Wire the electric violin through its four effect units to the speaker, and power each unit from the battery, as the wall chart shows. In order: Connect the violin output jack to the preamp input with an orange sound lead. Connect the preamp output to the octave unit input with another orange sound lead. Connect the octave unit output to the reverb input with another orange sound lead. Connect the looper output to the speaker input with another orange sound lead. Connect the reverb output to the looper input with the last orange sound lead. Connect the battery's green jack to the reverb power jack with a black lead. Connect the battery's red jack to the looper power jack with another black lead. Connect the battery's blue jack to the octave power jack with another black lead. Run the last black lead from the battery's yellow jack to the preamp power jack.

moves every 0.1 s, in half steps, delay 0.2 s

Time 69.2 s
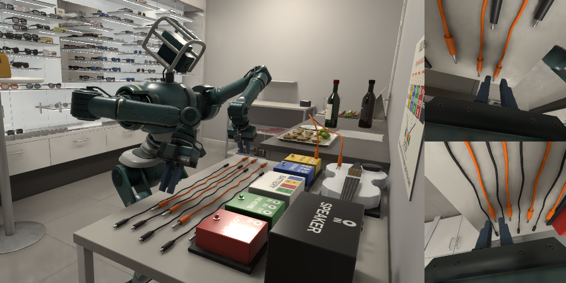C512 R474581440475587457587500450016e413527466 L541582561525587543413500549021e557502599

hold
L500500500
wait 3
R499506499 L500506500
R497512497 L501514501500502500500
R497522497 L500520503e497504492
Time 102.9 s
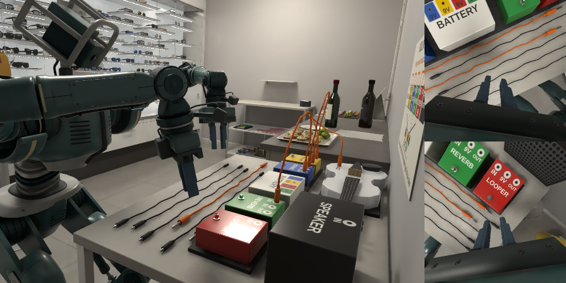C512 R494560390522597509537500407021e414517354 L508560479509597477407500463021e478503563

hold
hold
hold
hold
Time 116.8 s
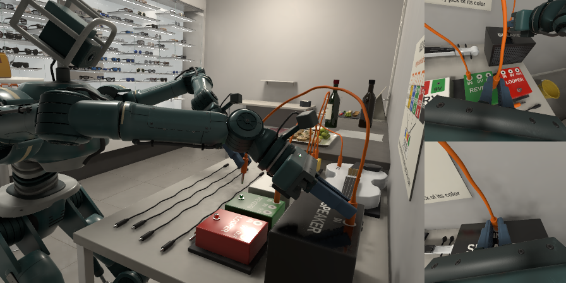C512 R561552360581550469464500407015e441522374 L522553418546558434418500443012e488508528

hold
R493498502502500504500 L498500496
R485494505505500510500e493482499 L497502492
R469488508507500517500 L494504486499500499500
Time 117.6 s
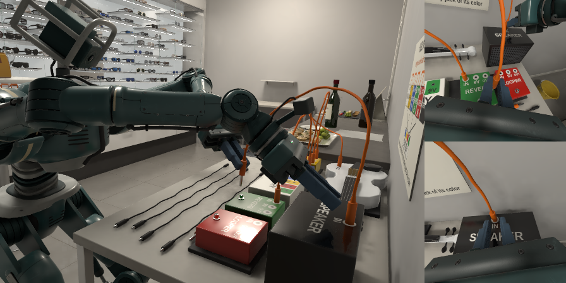C512 R553549361573562472465500406021e438517373 L520554414547558433418500443012e488508526

R401478485505486512500 L483508458497500497500e499506465
R399482485503484511500 L482510457496500499500e498506463
R399488485503482511500 L482510457494500498500
R396498485502480513500 L482508457
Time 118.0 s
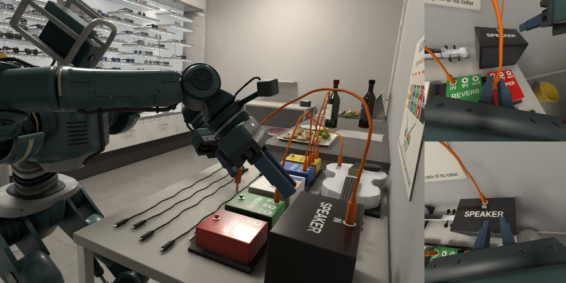C512 R533544359569569481474500404021e423512359 L517556406548555432418500443012e488510518

R396508488502480515500 L483508458497500497500
R393516491501478517500 L485508460497500497500
R393516491501476517500e416516471 L485508463497500497500
R396518491502476515500 L485508468497500497500
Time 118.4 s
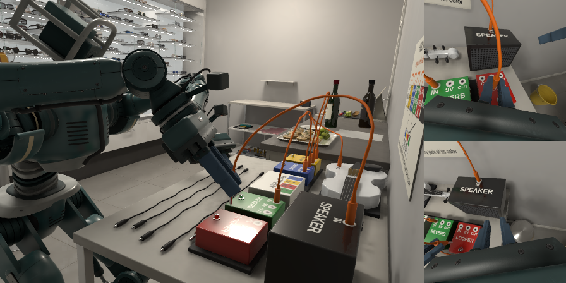C512 R511544356565576491488499401021e404513349 L513558397549552430418500443012e488513510

R400518492502478515500 L489506477
R423516493502482513500 L493504483499500499500
R450508496502488510500 L497502492
R474504499500494506500 L498502496
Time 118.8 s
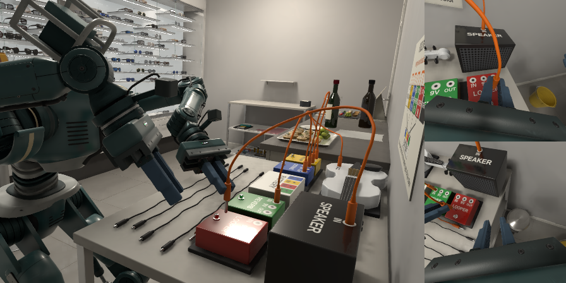C512 R489548355557582502504500400021e387518343 L510559390549550429418500443012e487516504

R490502499 L500500497
hold
R499500499
L500500500
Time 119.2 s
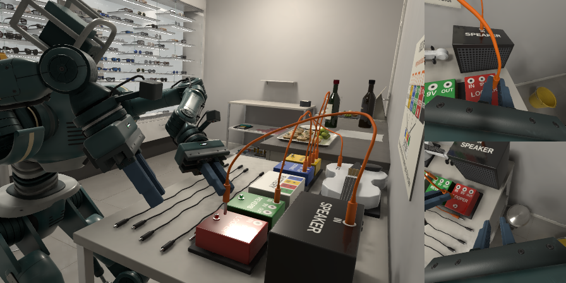C512 R484548354554584505508500400021e382521343 L510560389549550429418500443012e486517502

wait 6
L499498501
hold
L499498501
hold
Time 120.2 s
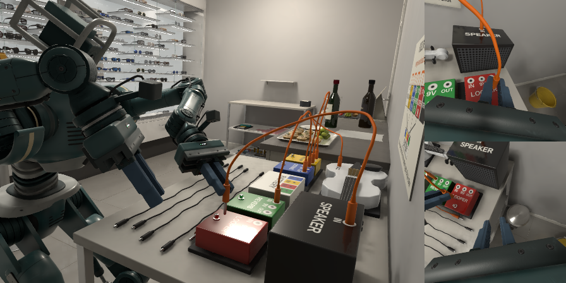C512 R484548354554584505508500400021e382521343 L509559389549550429418500443012e486517502

hold
L509502487e495498488
L521502473e491502474
L533502460e488510462
L540504455e485516454
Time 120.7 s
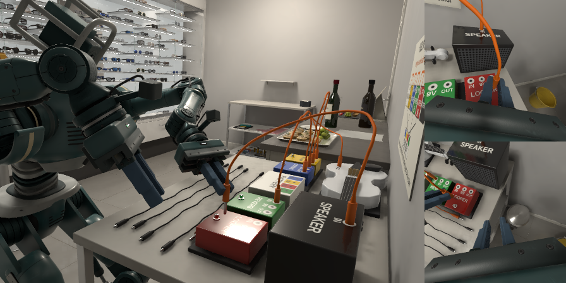C512 R484548354554584505508500400021e382521343 L510559389549550429418500443012e486516502

L535506461e485516460
L524512473
L512516487
L504520496
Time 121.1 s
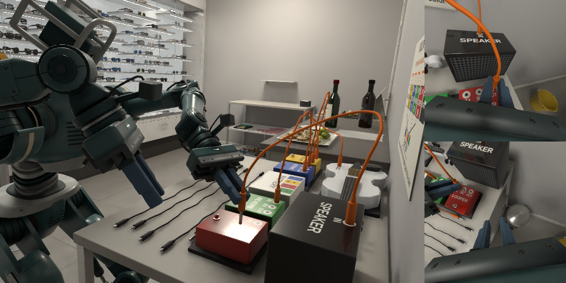C512 R484549354554584505508500400021e382521343 L517560380549550429418500443012e483519493

L500520500
L500522500
L500524500
L500526500
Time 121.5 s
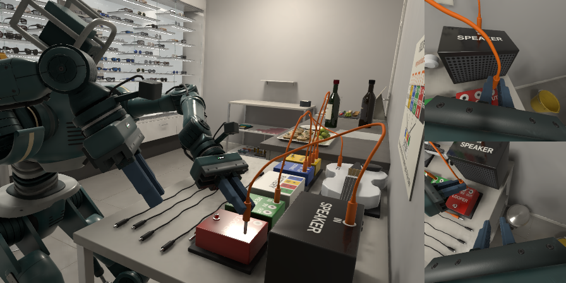C512 R484548354554584505508500400021e382521343 L519564378549550429418500443012e483522491

L499528501
L499530501
L500536500
L499538501
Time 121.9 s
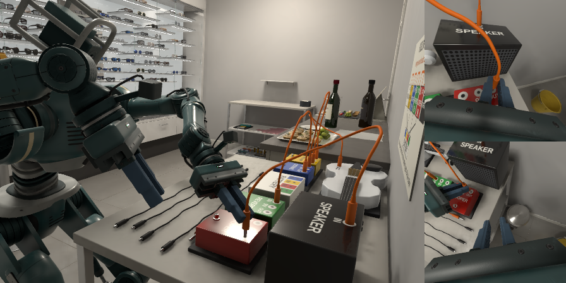C512 R484548354554584505508500400021e382521343 L519569378550549429418500443012e483525490

L500544500
L499538501
hold
L499530501
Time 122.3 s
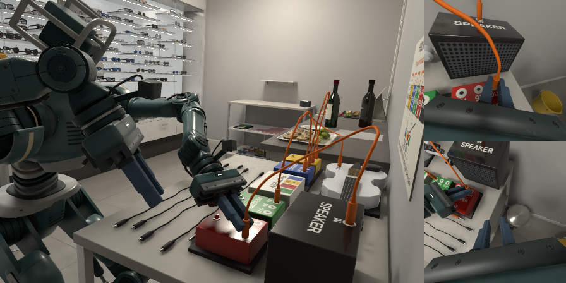C512 R484548354554584505508500400021e382521343 L519573378550548428418500443012e484529490

hold
hold
L499516501e495488493
L499504501e496482496
L499498501
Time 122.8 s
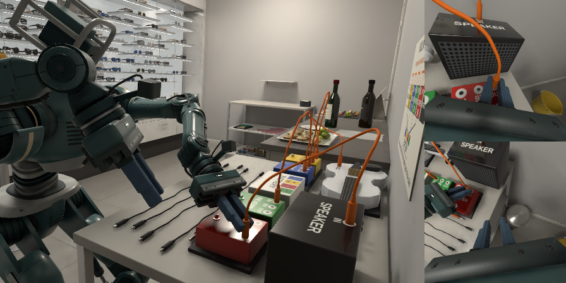C512 R484548354554584504508500400021e382521343 L519573378550547427418500443012e484530490

L499496501
hold
hold
L499496501500500500510
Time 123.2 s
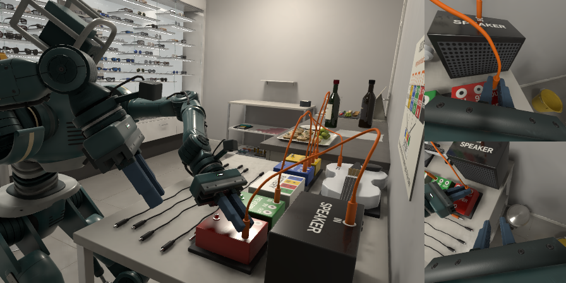C512 R484548354554584505508500400021e382521343 L519573378549550429418500443012e483527490

L499496501500500500509
hold
hold
R499502501499500501495 L499498504501500501500
R499500504500498503500 L495494509506500505500
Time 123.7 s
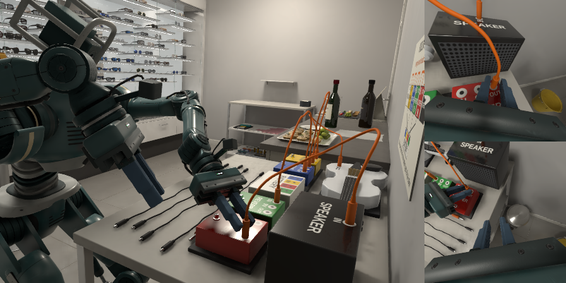C512 R484548354554584505508500400021e382520343 L519572378549550429418500443021e483527490

R498496509500494506500 L487490518513500509500
R495494514499490510500 L476486530521502513500
R494494522498488514500 L467480540524506516500
R493492526497486516500 L458476548525512517500
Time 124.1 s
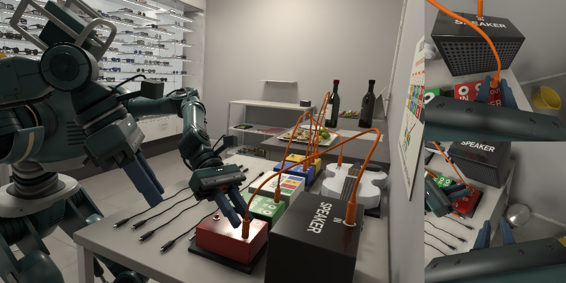C512 R484548355552585506510500401021e383520343 L518571380548555431418500443021e483524491

R495496527495484517500 L454476552525518517500
R499502528494484519500 L452476557525520514500
R505508531494484519500 L467482564523522513500
R506514532494484519500 L492490576525522511500
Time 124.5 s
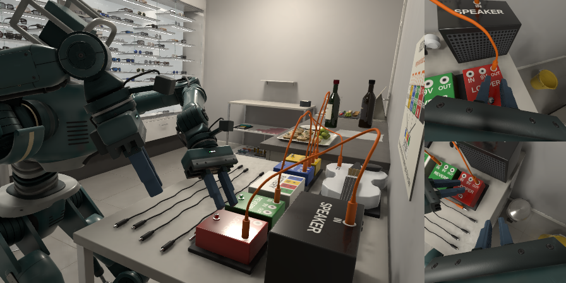C512 R483547360542591508520500402016e388516344 L509567390536571440414501450021e484516498

R508518534493482517500 L517500587525520508500
R509518532493484517500 L534506594525518508500
R509520532493484517500 L541508598525520508500
R510520533493484517500 L544510598524520506500e509504548
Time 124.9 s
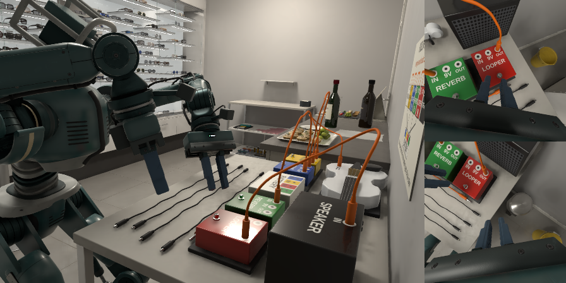C512 R484549367528596508533498405016e396513347 L507564406522583449407502464021e487513509

R509520532493482517500e544482523 L544508595524518506500
R509518532493482517500 L545506596524518506500
R509518532491484516500 L544508598524520506500
R508520534490484518500 L543508599524520506500
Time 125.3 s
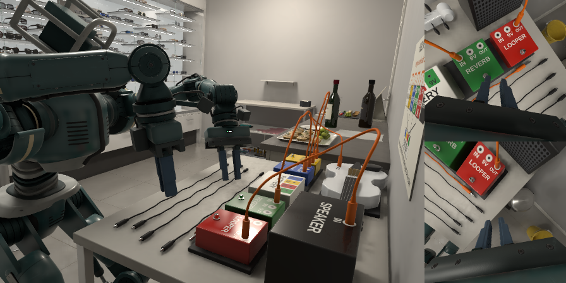C512 R486554374514599505544498410016e406510351 L516565426512592462403503478021e490514520

R509520532491484516500 L541508595524518506500
R510518533491484516500 L541508595526518504500
R510520533490484515500 L543508597524518503500
R509520535488484513500 L544506595524518500500
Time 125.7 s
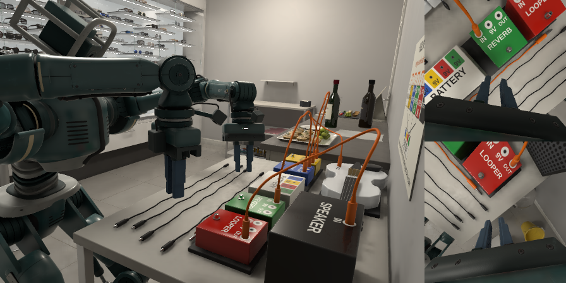C512 R488558381501600499555499417016e416508356 L526567447504597478400502492021e490516527

R509520535487484512500 L544506598524518500500
R510520533485482514500 L543506597524518497500
R512520535485482514500 L543506597522518496500
R511520536487484515500 L543506597524518494500
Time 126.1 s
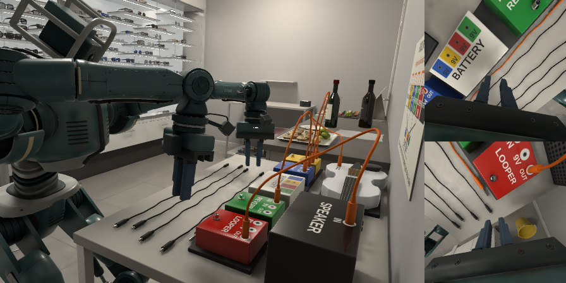C512 R490562388491599490565498424016e425508363 L536568467501600495400501506021e490516531

R509520535488484513500 L543506597524516494500e496494520
R510520533487484512500 L544506595524516494500e495494517
R510520533487484512500 L544504595521518494500
R512522532487484512500 L544506598522518496500
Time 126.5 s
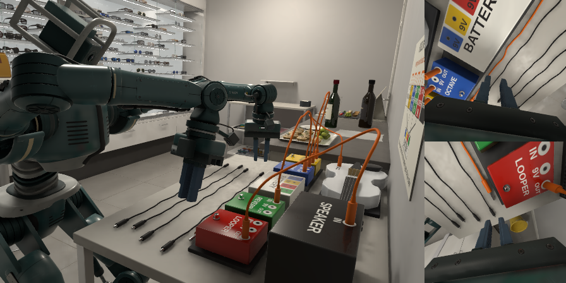C512 R492566396482596479574499433016e435508373 L545569488505599512402502520021e490516536

R513524528488486511500 L544506595524516494500
R514528523489488509500 L544506595524516494500
R517532517491488508500 L539512585521516494500
R519534514490490505500 L535524572518516492500
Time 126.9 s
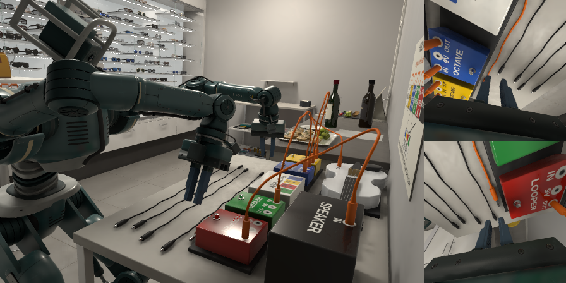C512 R494571402477592467582500442016e443511382 L555570508511596527405502532021e489517540

R519534509492492503500 L530536551515514486500
R517532507495494503500 L525544533512514484500
R513526503496494502500 L518540519509510487500
R509516502496496502500 L512530511506506490500
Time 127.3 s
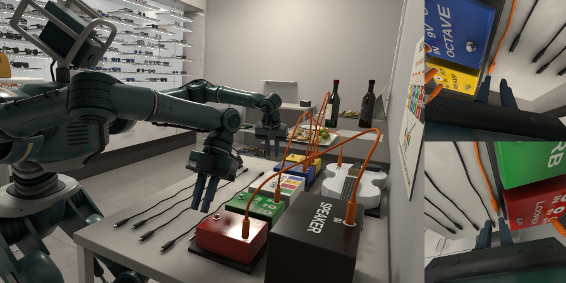C512 R498578406476588459586500448016e448515390 L563575524521590537410503543021e489519545

R504508501 L504518504504504493500
L501508501
hold
R500500500
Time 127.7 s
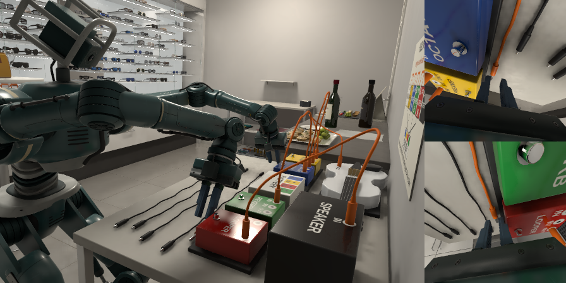C512 R500582406475586456587500451016e450518393 L566582526530586540413508549021e489522548

L500500500
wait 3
R499508499 L501506499
R497516497 L504514496500502500500
R496524496 L504522496
R497526497 L503526497500502500500
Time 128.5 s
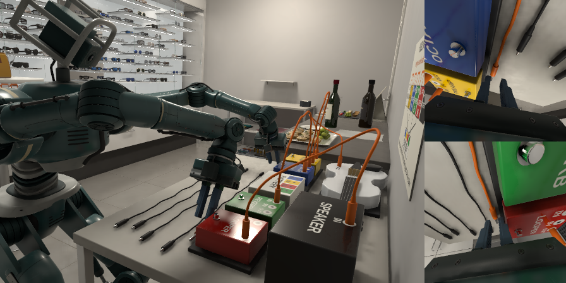C512 R500583406476587456587500451016e450519393 L566583526531586540413508549021e489522548

R499524499500498500500 L501524499
R499516501 L500518500
R492510503 L492510503
R486510506 L485508508
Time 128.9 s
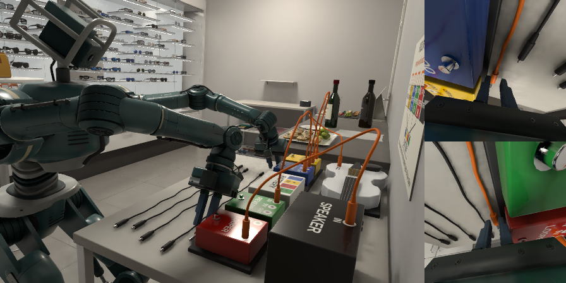C512 R500588406476587456587500451016e450521392 L567588526531586540414508550021e490524547

R489514506 L489508506
R492518503 L500502500
R495520503503500505500 L504504496
R495524503e503508505 L503508497
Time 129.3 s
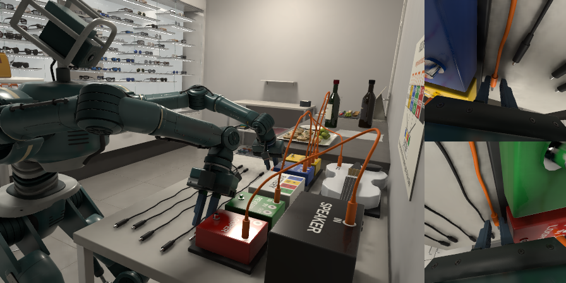C512 R499588406478587455587497451017e450520392 L565589527531586540414508550021e489524549

hold
R495524503503500505483 L501506501500500500479
hold
hold
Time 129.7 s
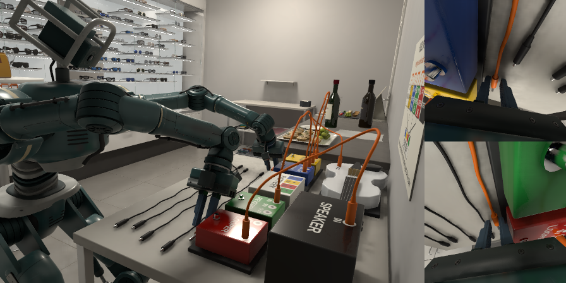C512 R499588406478586455587497451017e450520393 L565590526531586539414508550021e489525548

R490524505
hold
hold
R490512505506500505510
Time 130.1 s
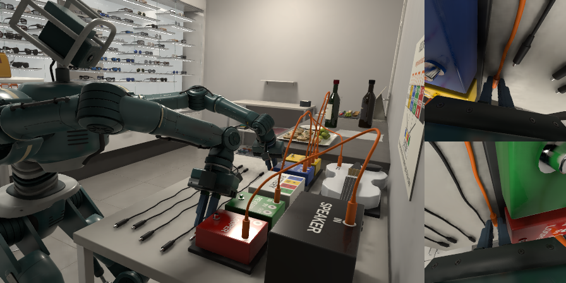C512 R500588406478586454587496451012e450520393 L565590527531586540414508550013e489525549

R490502505507500507504
R489500506505500507500
R492500503
hold
R499502501
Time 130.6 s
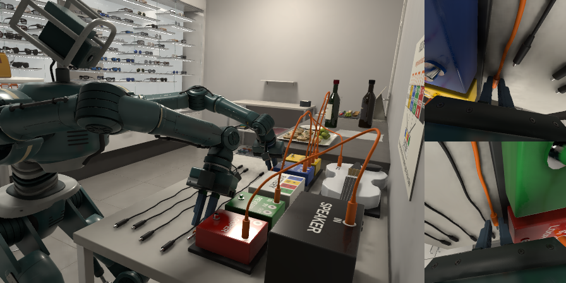C512 R498588406476587456587499451016e450520392 L565590527531586540414508550013e489525549

R501506501
R501512501
R503514500
R503514497
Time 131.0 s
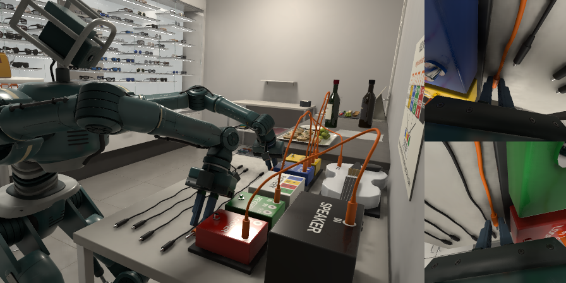C512 R498588407476587456587500451016e450520392 L565590527531586540414508550013e489525549

R501510499
R501506499
R501506499500500500484
hold
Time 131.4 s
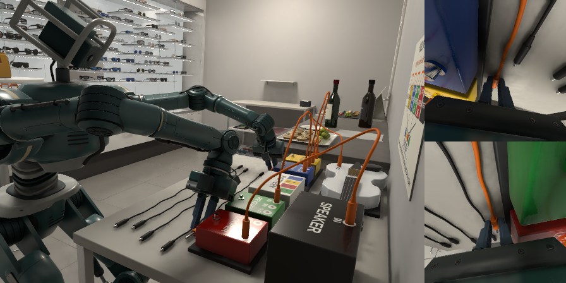C512 R498590407476587456587500451016e450521392 L565590527532586539414509550013e489525549

hold
hold
hold
hold
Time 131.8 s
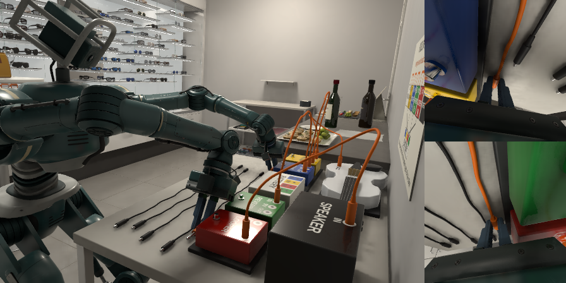C512 R498590407475586456587500451012e450521392 L565590527532586540414509550013e489525549

R500498500 L497496500
R496486502 L494486500
R489466506503502497500 L487466499497498503500e492476509
R481450507507506495500 L477452493493496505500
R470448503512512492500 L462448485486490506500
R460450500516516488500 L450450477481486510500
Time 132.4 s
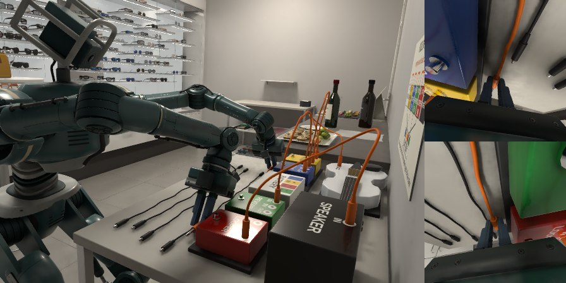C512 R497587407476587457587499451012e449519391 L564586527531587539414508550013e488523550

R454450497520520483500 L443450471477482514500
R453450496522522482500 L440450468473480516500
R453452496523524483500 L439450467473480516500
R452452497523524483500 L439450467473480516500
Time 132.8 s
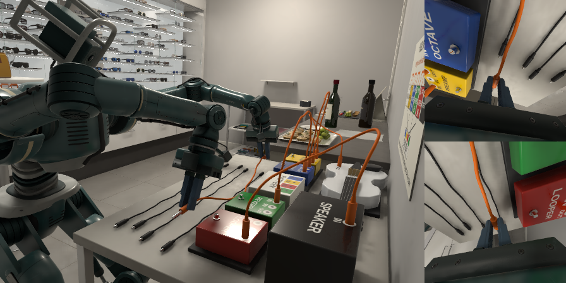C512 R489576407481593469581498441012e441511380 L554575523521593530409508540013e485517555

R454452497523522483500 L441452464474480514500
R459454495522522482500 L442456460474480514500
R471464490520524480500e435490453 L451466446472478510500
R489474485517524478500 L463478430471478506500
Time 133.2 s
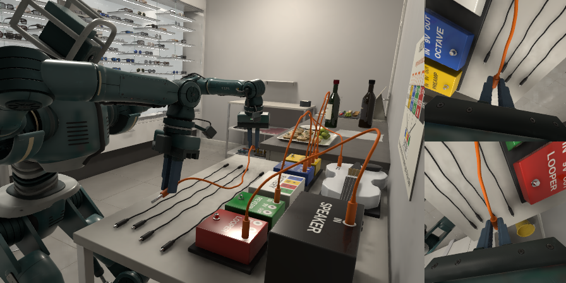C512 R479565407490599488570498428012e427506365 L541565516508599513403504525013e482514560

R503486481514524478500 L472488417472478502500
R513492479513524477500 L476494409472478502500e504496490
R517494478511524475500 L479494406472478499500
R517494478511524475500 L479494406472476499500
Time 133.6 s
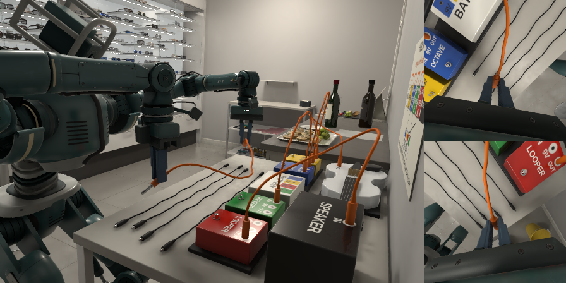C512 R476559404505600501555498417012e414506356 L532559502502600494400503509013e481513561

R517494478511524475500 L477494408472476499500
R517494478511524475500 L479494406470478498500
R517494478511524475500 L480494408470478498500
R520494480511524475500 L482496406470478498500e507500483
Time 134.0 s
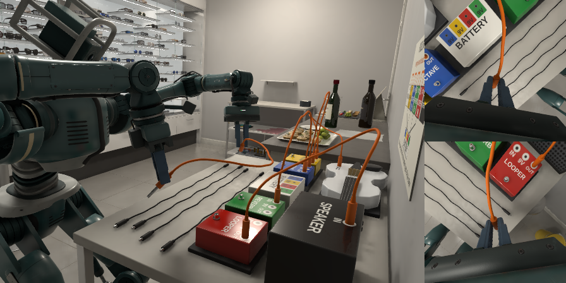C512 R480558399524597507539497408012e405509351 L527558482505596474400503491013e482513559

R532496485510524474500 L489498404471480496500e508496475
R543498490507522471500 L497498401471482493500
R556502497504520469500 L504500402471484490500
R567502503504518466500e517502505 L507502402471484488500
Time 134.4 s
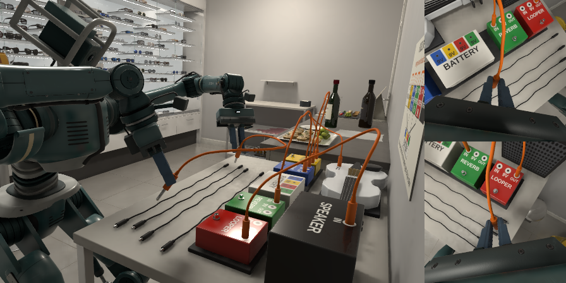C512 R484557395543590509521499402012e399512347 L523557461512589456403501475013e484513554

R571502507504516466500e527502508 L508502400469484486500
R573502506502516467500e532502509 L510502402471486488500
R571504504502514467500 L514504408472488486500
R570504503502512467500 L522504418472490486500
